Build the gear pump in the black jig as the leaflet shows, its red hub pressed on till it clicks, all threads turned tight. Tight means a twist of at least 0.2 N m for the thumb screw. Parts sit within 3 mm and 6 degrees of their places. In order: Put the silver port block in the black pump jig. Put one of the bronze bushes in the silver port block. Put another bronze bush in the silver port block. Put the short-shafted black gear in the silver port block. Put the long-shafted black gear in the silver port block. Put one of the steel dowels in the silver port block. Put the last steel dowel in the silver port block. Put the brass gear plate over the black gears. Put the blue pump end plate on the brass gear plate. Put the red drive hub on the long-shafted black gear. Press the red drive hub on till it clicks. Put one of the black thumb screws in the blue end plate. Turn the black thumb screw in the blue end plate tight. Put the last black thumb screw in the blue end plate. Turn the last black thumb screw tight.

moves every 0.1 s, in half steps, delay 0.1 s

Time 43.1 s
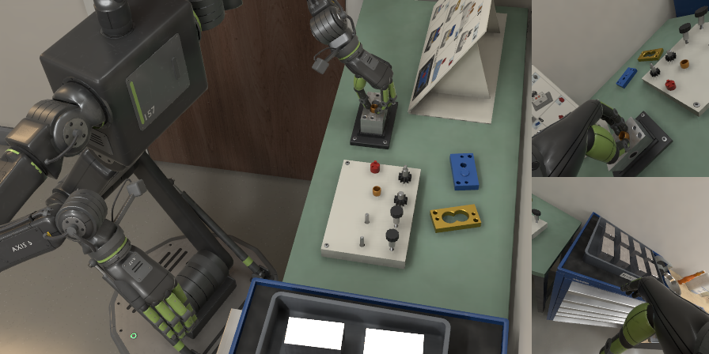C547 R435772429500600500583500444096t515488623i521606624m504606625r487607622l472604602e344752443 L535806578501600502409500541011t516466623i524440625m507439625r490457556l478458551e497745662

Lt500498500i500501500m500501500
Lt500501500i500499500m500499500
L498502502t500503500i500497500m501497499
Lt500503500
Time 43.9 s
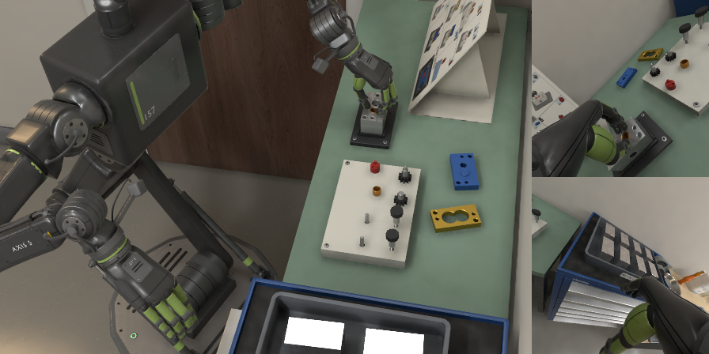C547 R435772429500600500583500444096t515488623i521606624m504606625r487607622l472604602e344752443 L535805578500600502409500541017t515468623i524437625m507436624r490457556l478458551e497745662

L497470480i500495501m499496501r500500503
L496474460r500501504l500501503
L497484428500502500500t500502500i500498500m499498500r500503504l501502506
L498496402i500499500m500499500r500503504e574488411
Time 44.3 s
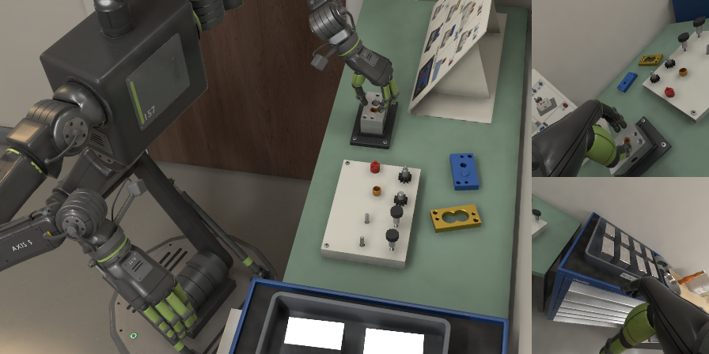C547 R435772430500600499583500444096t515488623i521606624m504606625r487607622l472604602e344752443 L535800572501600501409500541026t515474624i524432626m506432625r490458559l478459554e504744655

L495504390i500499500r500502504l500500503e575486395
L495502390t500501500r500500502l500500502e565490391
L493502392500500502500r500500502e555498389
L493500392498500502500e543500388
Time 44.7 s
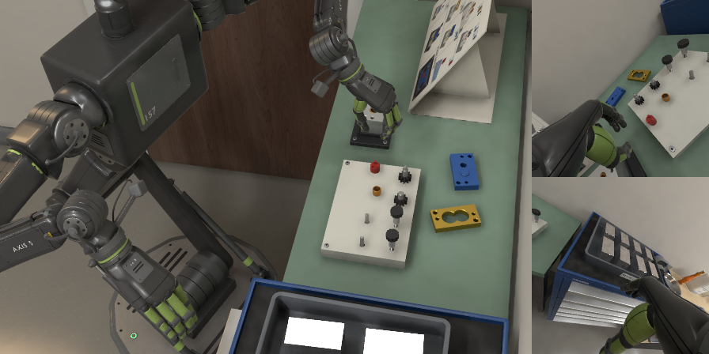C547 R435772429500600500583500444096t515488623i521606624m504606625r487607622l472604602e344752443 L534801548500600502409500541028t515475624i524431626m506431625r490461564l478460558e518742631

L493502394r500500502e533500390
Re498496500 L492508404r500499501l501500501e521502399
L493514428r500499501
L496524458
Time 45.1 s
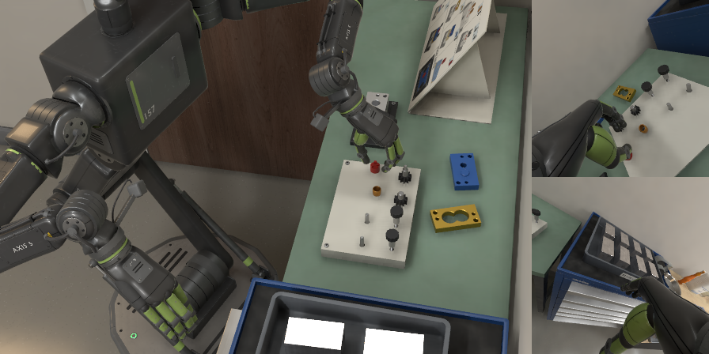C547 R435772429500600500583500444096t515488623i521606624m504606625r487607622l472604602e344752443 L532804525499600502409499541028t515475624i524431626m506431625r490460566l479461560e523742610

L499514484
hold
L500498502
L500498502
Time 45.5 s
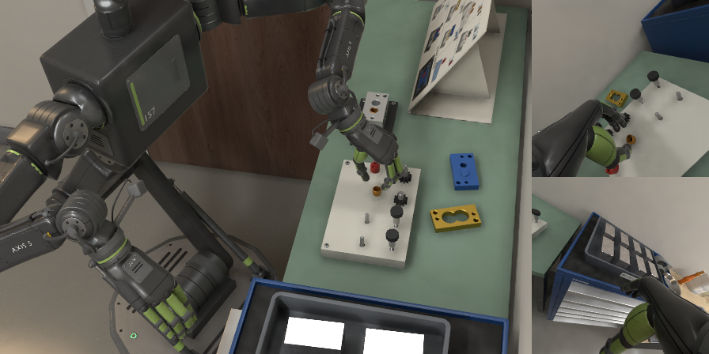C547 R435772429500600500583500444096t515488623i521606624m504606625r487607622l472604602e344752443 L532806522500600501409499541028t515475624i524431626m506431625r490460566l479461560e523744607

L500500502t500496500i500504500m500504500
L500512504498500500500i500503500m500502500l500500499
L500526506i500503500m500503500l500501500
L500530506t500496499i500503499m500502499l500500499
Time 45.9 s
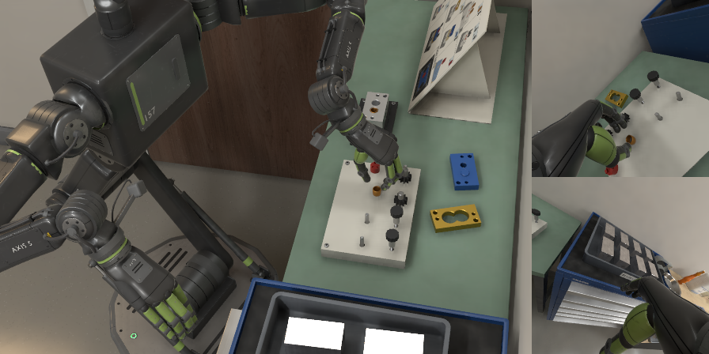C547 R435772429500600500583500444096t515488623i521606624m504606625r487607622l472604602e344752443 L532808522500600501409499542022t515472624i524434626m506434625r490460566l479461559e523745608

L500524504t500498500i500503500m500503500l500501500
L498516502t500498500i500502500m500501500l501500500
L498510502t500493498i499504499m500503499r500500498l500500498
Lt500499500i500502500m500501500r500499500l500499500
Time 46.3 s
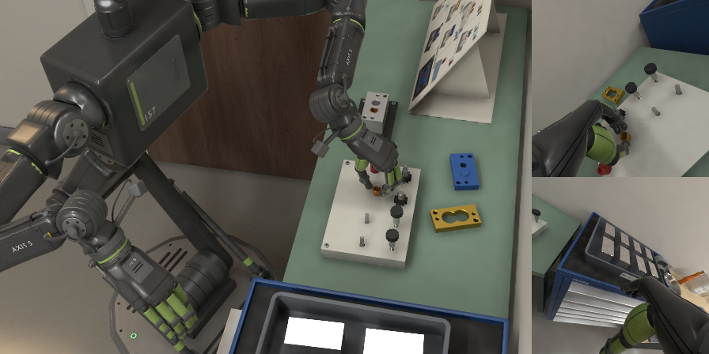C547 R435772429500600500583500444096t515488623i521606624m504606625r487607622l472604602e344752443 L532813523500600501409499541017t516469624i524437625m506436625r490460566l479461559e523748607

Lt500495499i499504499m500503499r500500499l500500499
Lt500494499i499504499m500504499r500500497l501500497
Lt500497499i500502499m500502499r500500497l501500497
Lt500497499r500500497
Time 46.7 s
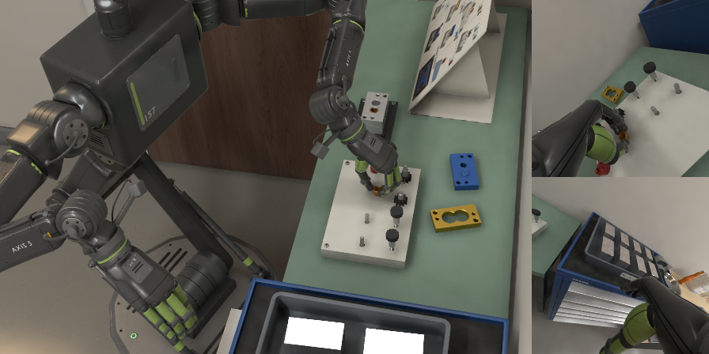C547 R435772429500600500583500444096t515488623i521606624m504606625r487607622l472604602e344752443 L532813523500600501409499541012t515466623i523440625m506438624r490460563l479461556e523748607

Lt501495498i500503499m500502499r500500497l500500498
Lt501494498l500500498
Lt501493498i499504499m500504499r500500497l500499498
Lr500499497l500499498
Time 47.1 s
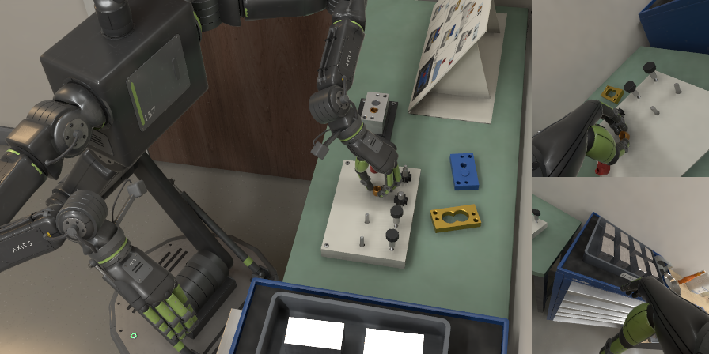C547 R435772429500600500583500444096t515488623i521606624m504606625r487607622l472604602e344752443 L532813523500600501409499541011t516466623i524440625m507438624r490460560l479460554e523748607

L500496502l500499498
L500482502l500499498
L498466506r500499499e500480502
L499456526500498500500l500499499e501474524
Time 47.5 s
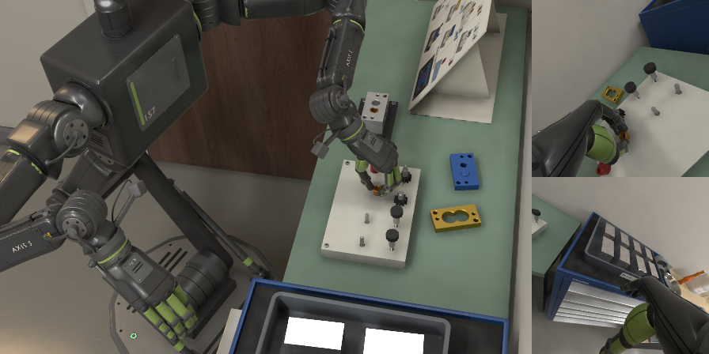C547 R435772429500600500583500444096t515488623i521606624m504606625r487607622l472604602e344752443 L532811523500600501409499541011t516466623i523440625m507439624r490459557l478459552e523746608

L502456552500496500500e494476548
L503468576500494500500r499499499e489484573
L504482592500492500500e482494587
L505492600500492500500e476500593
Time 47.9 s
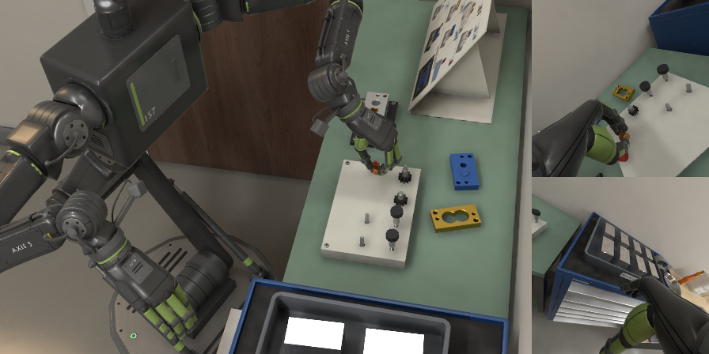C547 R435772429500600500583500444096t515488623i521606624m504606625r487607622l472604602e344752443 L533803535500600501408500538011t516466623i523440625m507439624r490458556l478458551e521742622

L505492600500492500500t500492498m499504499r500499499e466498596
L506490598500492500500e460496594
L506494598500492502500t501491498i499505499
L506488598500492500500m500505498
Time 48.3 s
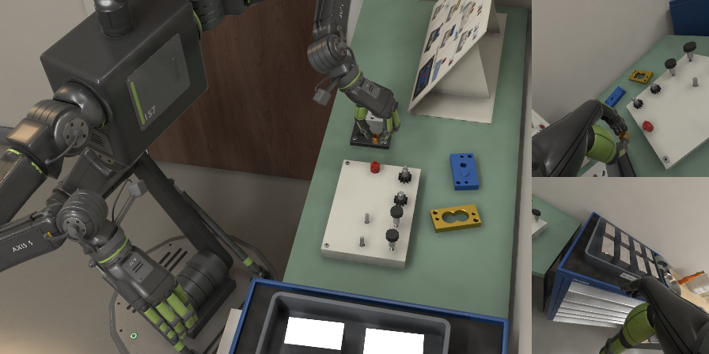C547 R435772429500600500583500444096t515488623i521606624m504606625r487607622l472604602e344752443 L534802556500600500405500532011t515465623i523440625m506439625r490457556l478458551e512742643

L506492598502492500500t501490497i499506499m500506498
L506492596500492500500
L506494588500494500500
L503506564502496500500
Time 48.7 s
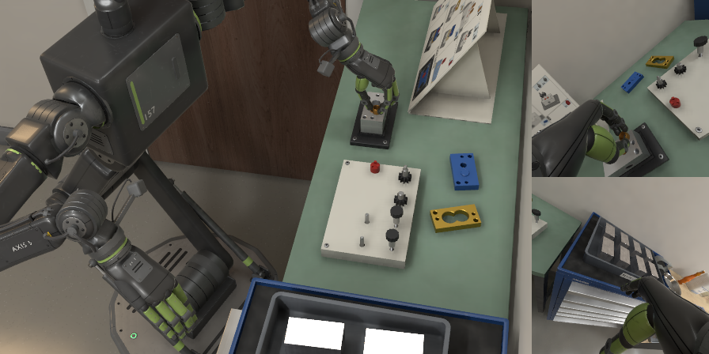C547 R435772429500600500583500444096t515488623i521606624m504606625r487607622l472604602e344752443 L536800577500600500404500527010t515465623i523441625m506439625r490457556l478458551e498744661

L502518538502496500500
L501516516
hold
hold
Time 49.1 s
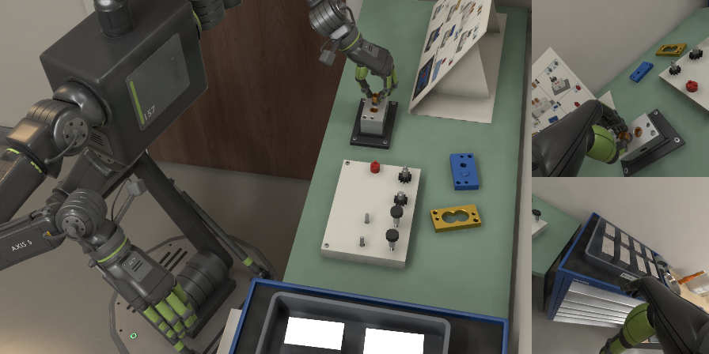C547 R435772429500600500583500444096t515488623i521606624m504606625r487607622l472604602e344752443 L537803584500600501403500525010t515465623i523441625m506439625r490457556l478458551e495744664

hold
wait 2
L500498498
hold
hold
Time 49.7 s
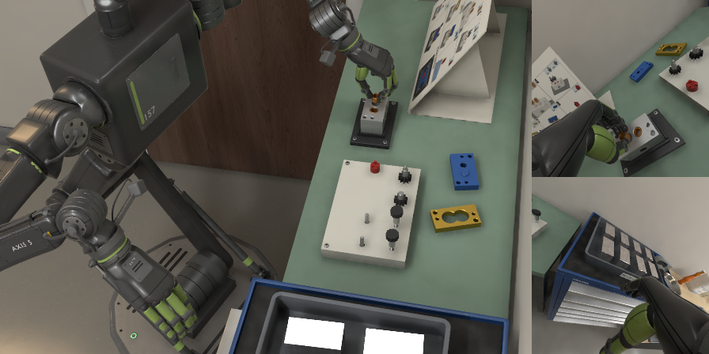C547 R435772429500600500583500444096t515488623i521606624m504606625r487607622l472604602e344752443 L537803583500600501403500525010t515465623i523441625m506439625r490457556l478458551e495744664

hold
L500502502
L500504502
L500508502
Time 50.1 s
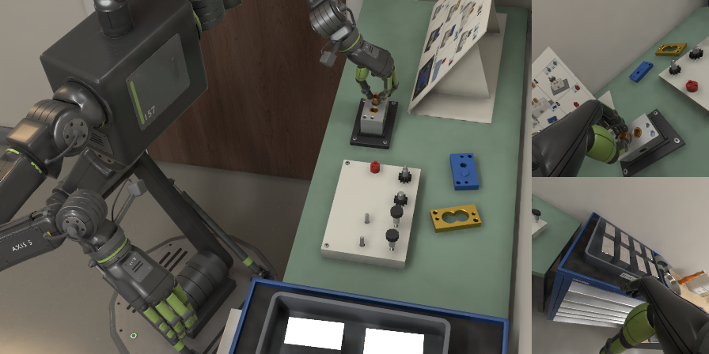C547 R435772429500600500583500444096t515488623i521606624m504606625r487607622l472604602e344752443 L537803584500600501403500525010t515465623i523441625m506439625r490457556l478458551e495744664

L500510500
L500510500
L500510500
L500508502t500487496i500506498m500506498
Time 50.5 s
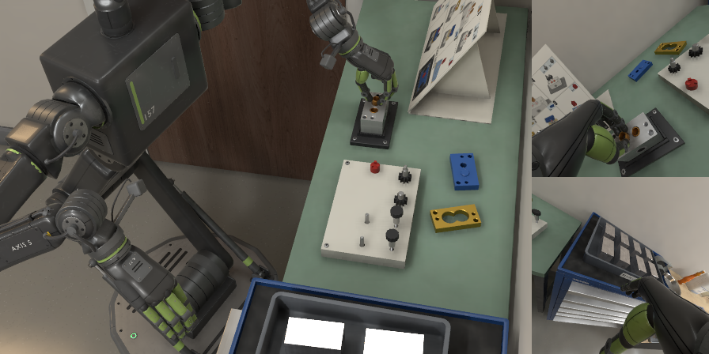C547 R435772429500600500583500444096t515488623i521606624m504606625r487607622l472604602e344752443 L537806583500600501403500525010t515466623i523441625m506440625r490457556l478458551e495745664

hold
Lt500486496
hold
Lt500490497i499504499m500505498
Lt500497499i499501499m500502499
